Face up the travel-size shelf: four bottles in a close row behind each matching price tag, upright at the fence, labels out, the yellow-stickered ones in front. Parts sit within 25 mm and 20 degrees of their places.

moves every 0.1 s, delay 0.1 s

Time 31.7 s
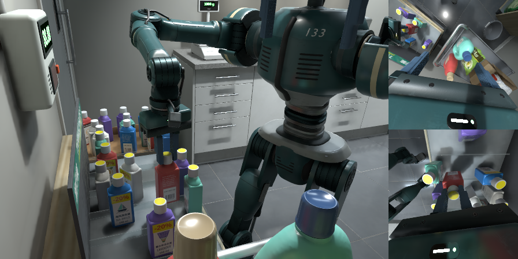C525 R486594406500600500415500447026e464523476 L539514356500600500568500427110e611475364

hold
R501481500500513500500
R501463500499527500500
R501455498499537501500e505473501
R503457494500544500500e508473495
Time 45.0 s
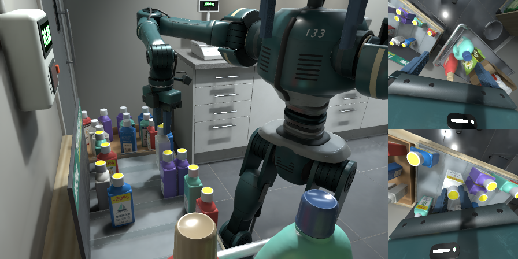C525 R481593447500600500578500437026e462524519 L539514356500600500568500427110e611475364

R512521505
R506516502
R503508501
hold
hold
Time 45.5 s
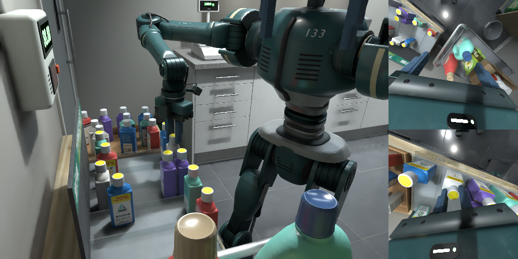C525 R488602450500600500579500438026e462528518 L539514356500600500568500427110e611475364

hold
R500500500
R500500500500500500510
R500500500500500500509
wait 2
R500497500500500500512
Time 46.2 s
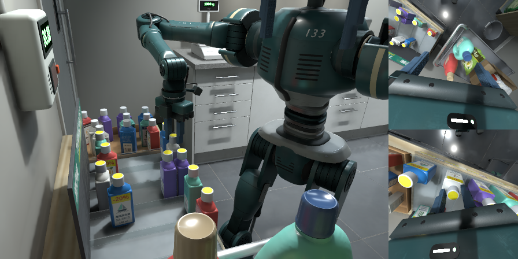C525 R488602450500600500579500438035e462528518 L539514356500600500568500427110e611475364

R498483500
R493470500499502500500
R479474501498507502500
R463485502496512504500e506496519
R449493502496515504500e506498519
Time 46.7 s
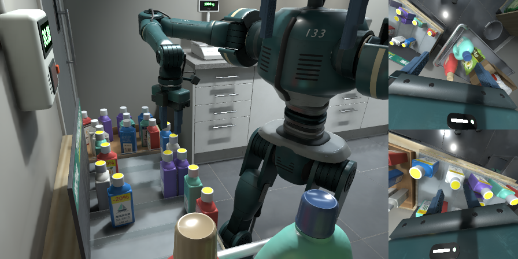C525 R485594450499600499577500436047e463525522 L539514356500600500568500427110e611475364

R441497503496516505500e505501515
R439498503496515506500e504503512
R439498504496515506500e502502505
R441498504496516506500e501500502
R445498503497515507500
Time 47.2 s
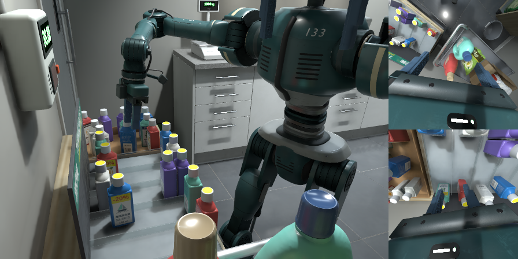C525 R452591451488599492554500416047e466525529 L539514356500600500568500427110e611474364

R459498502498513506500
R472499501498510505500
R481499501499506503500
R487499500
R493500500
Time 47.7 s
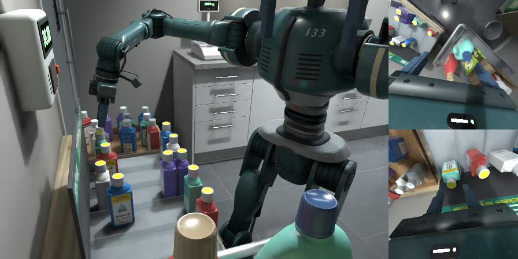C525 R431590452478597492534500406047e465525528 L539514356500600500568500427110e611475364

hold
hold
hold
R500516500
R500531499500500500492
R500531500
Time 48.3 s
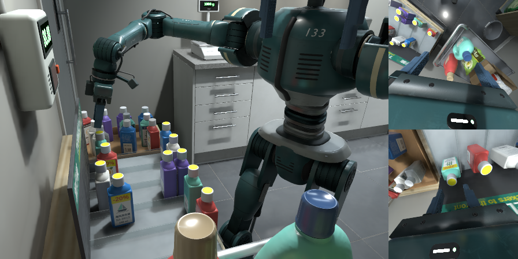C525 R429590452477597492534500406047e465526527 L539514356500600500568500427110e611475364

R500521500
R500511500
hold
hold
R500499500500500500478
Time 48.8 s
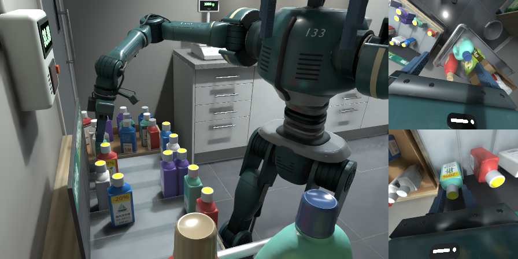C525 R430602452478597492534500406039e464529526 L539514356500600500568500427110e611475364

hold
hold
hold
R500497500
R500483500
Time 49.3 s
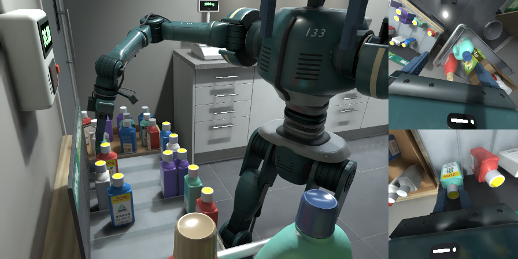C525 R430602452478597492534500406026e464529526 L539514356500600500568499427110e611475364

R500469500
R501476500
R500491500
hold
hold
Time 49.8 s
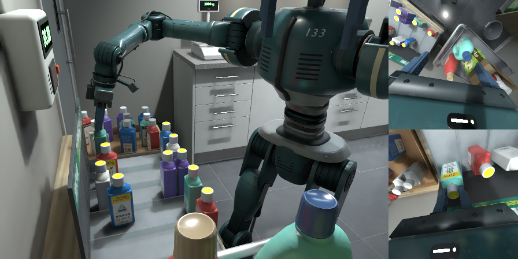C525 R430593452477597492534500406026e465527527 L539514356500600500568500427110e611475364

R509481498
R518461496e503487505
R523449494e503481502
R525448491
R531454484
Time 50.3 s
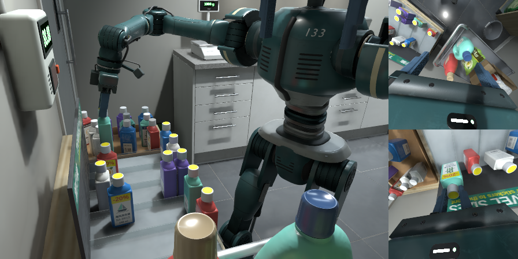C525 R436579450477597492534500406026e465522528 L539514356500600500568499427110e611475364

R536466478500501500500
R541481469
R544493460
R543499455e495485453
R541500452e498485448
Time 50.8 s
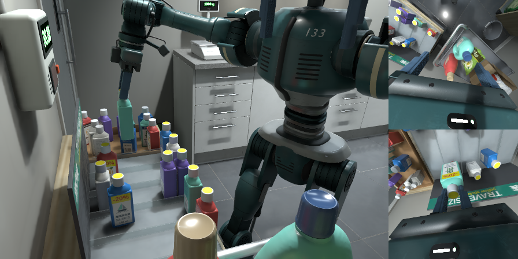C525 R456564436477597492533500406026e463514516 L539514356500600500568499427110e611475364

R539499451e501488445
R538500451e505491444
R535505455499501500500e508495448
R532513462e509500455
R525530473e506509466
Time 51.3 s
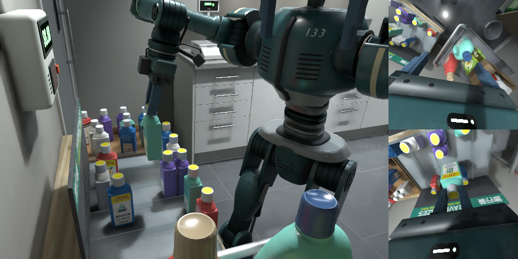C525 R478565411477597493532500405026e465508486 L539514356500600500568499427110e611475364

R518546483
R515555490
R514554494
R513546498
R511537501
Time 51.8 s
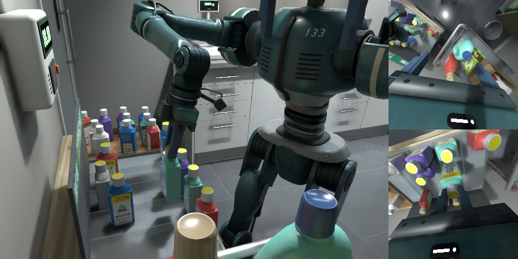C525 R488586401477597492532500405026e467518471 L538514356500600500568499427110e611475364

R507526502
R504517502
R502508502
hold
hold
